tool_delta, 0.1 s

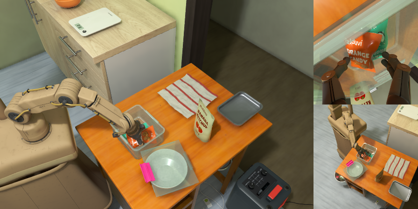R -83 947 648, 17 91 39, -28 -33 90, 69, tips 0 -42 122, 10 41 123, -10 41 123. Camera 1773, -1 76 65, 100 1 0

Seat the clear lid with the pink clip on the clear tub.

R499501495500500500501t500500500i500500500m500501500
